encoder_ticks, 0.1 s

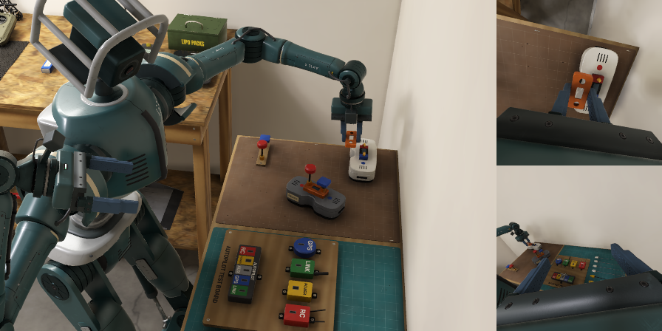R joints 24 69 59 139 -64 90 20, 260 -279 461, 79 54 -29, 58 -81 8, 110. L joints 88 75 -93 79 -93 81 106, 466 533 98, 8 5 -100, 98 20 9, 30. Torso joints 412. Base. Camera 774 -985 1162, -30 73 -61, 92 39 1
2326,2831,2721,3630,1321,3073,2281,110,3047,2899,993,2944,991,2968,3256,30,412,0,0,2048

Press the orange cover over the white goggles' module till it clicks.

2327,2834,2722,3629,1323,3072,2282,110,3051,2811,989,2792,1039,3010,3205,20,411,0,0,2048
